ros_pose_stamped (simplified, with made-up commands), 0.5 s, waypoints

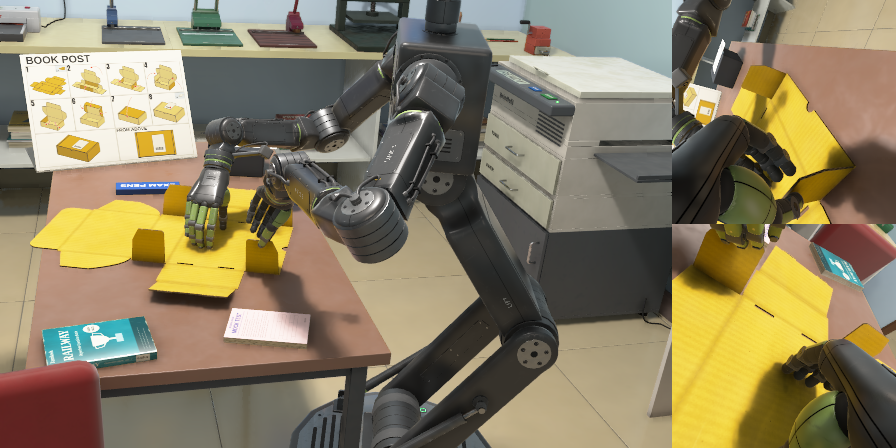R 446 6 17, -2 2 -100, 14 99 2, 88, tips 15 -4 124, 21 98 126, 3 101 125, -13 98 122, -28 98 106. L 321 140 80, 38 -2 -92, 5 100 0, 17, tips 15 -32 124, 21 -63 125, 4 -65 125, -12 -64 122, -28 -67 109. Base. Camera 138 1577 762, 3 -91 -40, -100 -6 8
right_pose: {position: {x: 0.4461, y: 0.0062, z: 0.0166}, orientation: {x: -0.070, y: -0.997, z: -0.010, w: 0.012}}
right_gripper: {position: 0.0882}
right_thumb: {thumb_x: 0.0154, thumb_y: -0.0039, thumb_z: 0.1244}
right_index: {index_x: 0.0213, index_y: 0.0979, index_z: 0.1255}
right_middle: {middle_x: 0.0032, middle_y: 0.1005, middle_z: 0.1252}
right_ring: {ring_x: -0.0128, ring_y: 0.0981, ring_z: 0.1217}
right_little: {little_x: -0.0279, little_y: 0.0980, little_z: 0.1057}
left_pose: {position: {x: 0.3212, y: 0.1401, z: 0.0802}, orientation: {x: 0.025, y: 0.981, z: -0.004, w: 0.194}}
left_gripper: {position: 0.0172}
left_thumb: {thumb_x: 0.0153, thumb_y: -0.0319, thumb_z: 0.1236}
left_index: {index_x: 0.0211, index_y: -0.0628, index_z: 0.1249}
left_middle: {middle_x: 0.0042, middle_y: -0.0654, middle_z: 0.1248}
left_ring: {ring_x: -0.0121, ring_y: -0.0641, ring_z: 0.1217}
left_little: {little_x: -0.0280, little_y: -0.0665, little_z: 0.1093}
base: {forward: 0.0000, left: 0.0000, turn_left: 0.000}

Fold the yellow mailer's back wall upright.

right_pose: {position: {x: 0.4434, y: 0.0036, z: 0.0000}, orientation: {x: -0.072, y: -0.997, z: 0.010, w: 0.024}}
right_gripper: {position: 0.0745}
right_thumb: {thumb_x: 0.0155, thumb_y: 0.0107, thumb_z: 0.1256}
right_index: {index_x: 0.0203, index_y: 0.0909, index_z: 0.1266}
right_middle: {middle_x: 0.0043, middle_y: 0.0998, middle_z: 0.1251}
right_ring: {ring_x: -0.0127, ring_y: 0.0975, ring_z: 0.1216}
right_little: {little_x: -0.0276, little_y: 0.0985, little_z: 0.1057}
left_pose: {position: {x: 0.3226, y: 0.1419, z: 0.0585}, orientation: {x: 0.025, y: 0.981, z: -0.005, w: 0.194}}
left_gripper: {position: 0.0037}
left_thumb: {thumb_x: 0.0163, thumb_y: -0.0437, thumb_z: 0.1205}
left_index: {index_x: 0.0211, index_y: -0.0559, index_z: 0.1230}
left_middle: {middle_x: 0.0042, middle_y: -0.0597, middle_z: 0.1240}
left_ring: {ring_x: -0.0121, ring_y: -0.0576, ring_z: 0.1217}
left_little: {little_x: -0.0271, little_y: -0.0595, little_z: 0.1093}
